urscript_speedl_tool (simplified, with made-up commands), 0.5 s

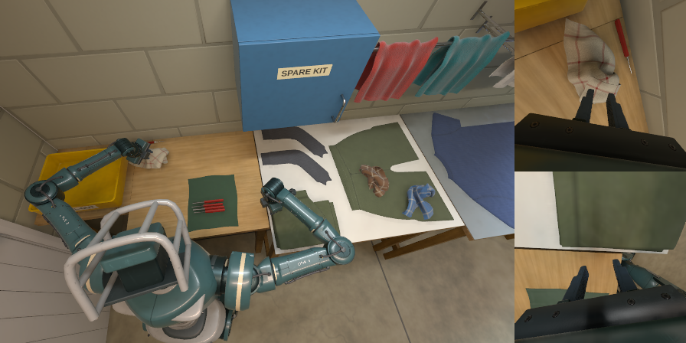R 78 976 364, 0 100 1, 41 1 -91, 45. L -524 981 641, 2 90 43, 46 -39 80, 24. Base. Camera 1080, 2 87 49, 100 -2 0

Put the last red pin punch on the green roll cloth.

right: speedl(in_tool([0.000, 0.000, 0.000, 0.00, 0.00, 0.00]), a=5)
right: rq_move(150)
left: speedl(in_tool([0.111, 0.032, 0.048, -0.06, 0.10, -0.68]), a=5)
left: rq_move(199)
set_base([0.000, 0.000, 0.000])
